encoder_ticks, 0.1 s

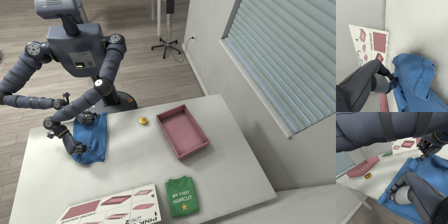R joints 55 51 -87 126 6 -23 124, 421 19 811, -11 86 -49, 98 17 9, 0, tips 13 40 125, 17 53 126, 7 45 63, -10 43 56, -22 42 51. L joints 83 -16 -102 52 35 -97 52, 634 -39 815, 11 71 -69, -99 7 -8, 0, tips 17 -38 125, 17 -52 126, 7 -45 63, -10 -43 56, -22 -42 51. Torso joints 558. Base. Camera 1004 294 1677, -50 17 -85, 24 97 5
2674,2626,1057,3484,2112,1785,3456,0,13,40,125,17,53,126,7,45,63,-10,43,56,-22,42,51,2996,1864,883,2634,2442,942,2645,0,17,-38,125,17,-52,126,7,-45,63,-10,-43,56,-22,-42,51,558,0,0,2048

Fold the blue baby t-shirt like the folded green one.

2675,2626,1057,3484,2112,1784,3456,0,16,46,122,18,46,123,7,44,67,-10,42,59,-21,40,54,2996,1864,883,2635,2442,943,2646,0,16,-46,122,18,-47,123,7,-44,67,-10,-42,58,-22,-41,53,558,0,0,2048
